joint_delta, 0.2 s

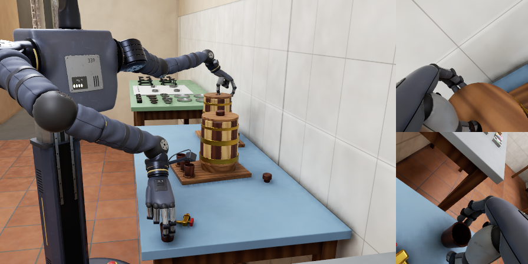R joints 75 7 -115 87 45 -86 131, 516 -23 40, 0 0 -100, 81 -59 0, 52, tips 15 13 124, 24 80 125, 6 80 125, -10 40 66, -21 39 60. L joints 117 124 -85 49 75 -67 -25, 32 887 242, 0 -2 -100, -57 -82 2, 55, tips 15 -12 125, 24 -81 126, 7 -81 125, -10 -43 56, -22 -42 51. Torso joints 731. Base. Camera 1146 -629 559, -63 73 -27, 76 66 2

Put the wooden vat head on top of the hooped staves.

R500500500500500500500492t500504500i500495500m500495500r500500500l500500499 L499499500498500499500501t500502500i500498500m500498500r500500500l500500500 B500500500
